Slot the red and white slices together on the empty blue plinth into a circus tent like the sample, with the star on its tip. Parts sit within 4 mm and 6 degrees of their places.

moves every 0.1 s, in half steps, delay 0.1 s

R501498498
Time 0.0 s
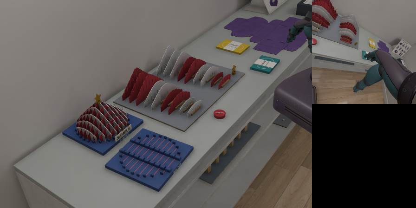C535 R633678596500600500449500586096t515488623i521606624m504606625r487607622l472604602e625552536

B503497500
B511490500
B522479500
B533470500
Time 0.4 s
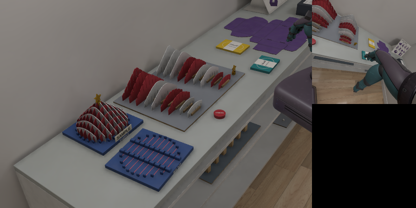C535 R634678599500600500449500586096t515488623i521606624m504606625r487607622l472604602e626552538

B540463501
B543460501
B543459501
B540462500
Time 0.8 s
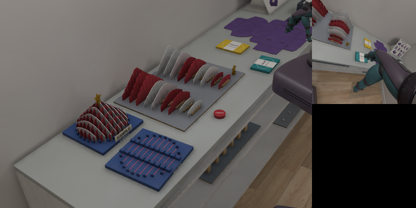C535 R639678623500600500449500586096t515488623i521606624m504606625r487607622l472604602e630552559

B534468500
R500498494 B525477500
B514487500
hold
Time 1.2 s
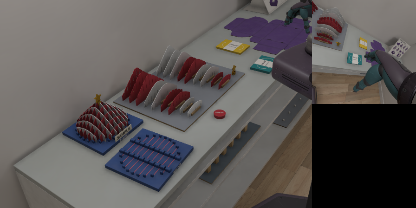C535 R643679641500600499449500586096t515488623i521606624m504606625r487607622l472604602e635552578

hold
hold
hold
hold
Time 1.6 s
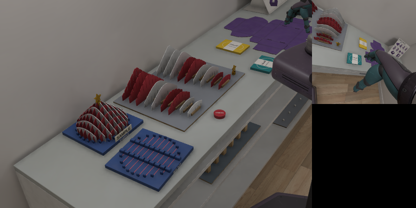C535 R642678640500600500449500586096t515488623i521606624m504606625r487607622l472604602e635552580

hold
hold
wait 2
Ri501500500r500494501l500499500
Ri502500500m501500500r500467498l502482507
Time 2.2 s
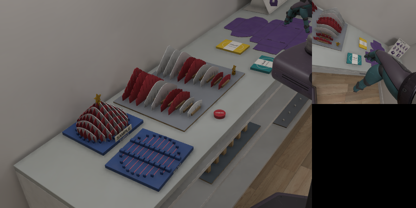C535 R642678641500600500449500586096t515488623i521606624m504606625r487607622l472604602e635552580

Rm502500500r502439474l505451500
Ri502500500m502500500r502446453l507438474
Rr504471452l505458454
Rr502493474
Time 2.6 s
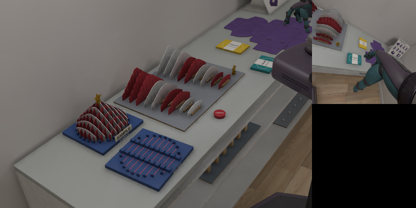C535 R642678641500600500449500586096t515488623i523605624m506606625r489546596l475553601e635552580

Rr500499492l501500481
Rr500500495l501501493
R501504498t500510501i500486501m500489500r500501496
R501512498t500512501i500485501m500488500
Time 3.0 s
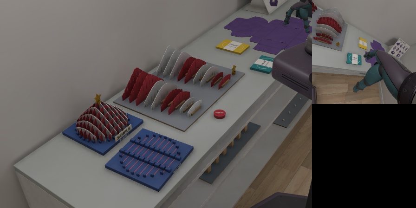C535 R642678641500600500449500586096t515488623i524605624m506606625r490540569l479539561e635552580

R501524498t500514501i500488500m500488500
R500538497t500512500i500489500m500488500
R494540498t500513500i500488500m500488500
R480526496502496501500t500512500i500488500m500488500
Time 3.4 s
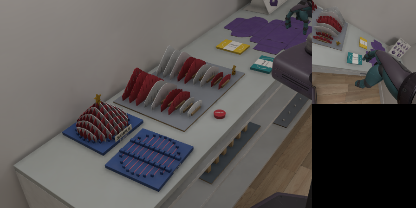C535 R642681641500600500449500586075t515502624i524590625m506593625r490540567l479539560e635554583

R457514495503494503500t500511500i500488500m500488500
R430514493505490504500t500510500i500488500m500488500
R408524490505488504500t500509500i500487500m500488500
R396536490505484504500t500510500i500494500m500488500
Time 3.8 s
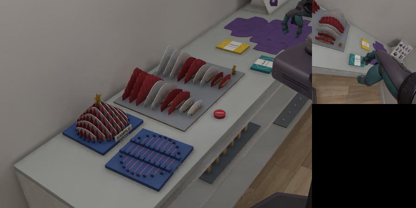C535 R636686640499600501446498584040t515518624i524571626m506575625r490540567l479539560e634556586

R387544490506482505500t500510500i500495500m500495500
R383548489506482505500t500504500m500495500
R384550488506484505500t500504500
R384550488506484505500t500504499i499497499m500496499r500500499
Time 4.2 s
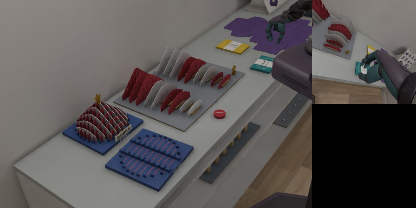C535 R617693639496600504438495578021t515528625i524563626m506565626r490540567l479539560e628560592

R384550488506484505500t500502500i500500499m500499500
R384550491506482505500t500501500i500501500
R384552491508482506500
R386556489508484506500
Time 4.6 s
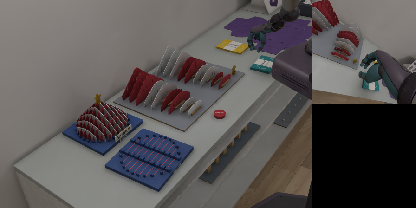C535 R599701638493600506432491573016t515531624i524562625m506562625r490540566l479539560e617568598

R391560489506484505500
R400562491506486505500
R414562493505488504500
R436560495505490504500
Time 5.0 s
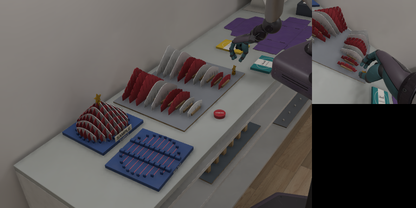C535 R577712636489599509425486564017t515531624i524563625m506562626r490540566l479539560e605579603

R457552495
R479540497e471544512
R491526498502498501500e481528507
hold
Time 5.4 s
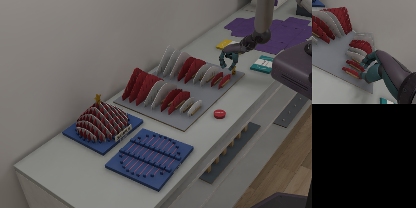C535 R568721636487599510422484560017t515531624i524563625m506562626r490540566l479539560e598588606

hold
hold
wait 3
R503498497
hold
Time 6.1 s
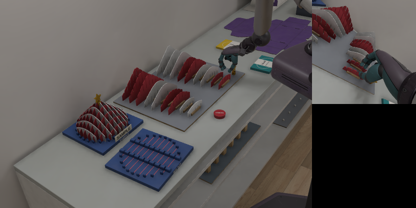C535 R567724636487599510422483560017t515531624i524563625m506562626r490540566l479539560e596590607

hold
hold
R503498500
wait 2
R499512504
R495524509
R492536512
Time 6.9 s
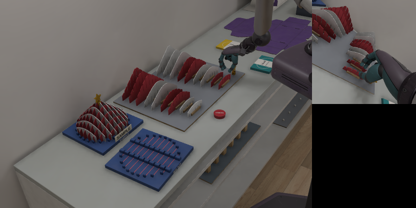C535 R567724636487599510422483560017t515531624i524563625m506562626r490540566l479539560e597591607

R492538512
R494534508
R497530503
R500528500
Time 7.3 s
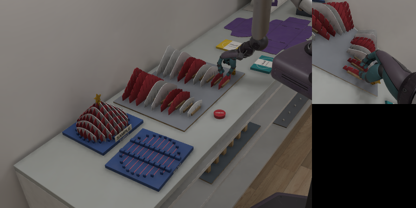C535 R566730638487599510422483560017t515531624i524563625m506562626r490540566l479539560e595597609

R501528498
R501526498
R503520497
R503512500
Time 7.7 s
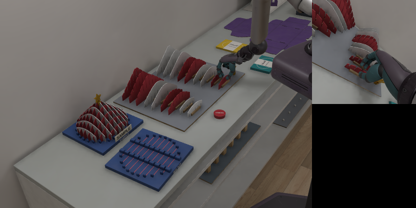C535 R566735638487599510422483560017t515531624i524563625m506562626r490540566l479539560e594602611

hold
hold
Rt500505500i500495500m500494500
hold
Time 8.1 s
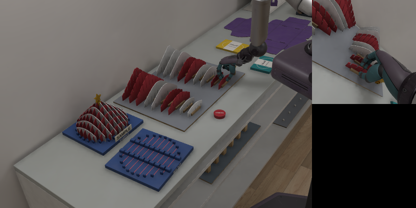C535 R566737638487599510422483560017t515531624i524563625m506562626r490540566l479539560e594604611

Rt500505500i500494500m500494500
Rt500505500i500494500m500494500
Rt500505500i500494500m500494500
Rt500505500i500494500
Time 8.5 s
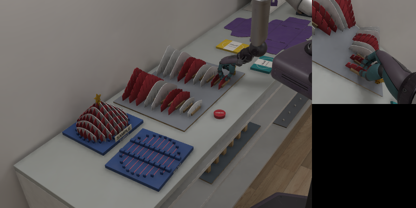C535 R566737638487599510422483560004t515537625i524556626m506555626r490540566l479539560e594604611

R501498498t500502499i499498499m500498499
R501492498t500505498i499498499m500497498r500500498l500500498
R501484498i499499499r500500497
R501476498t500507498i500497499m500496498l500500497
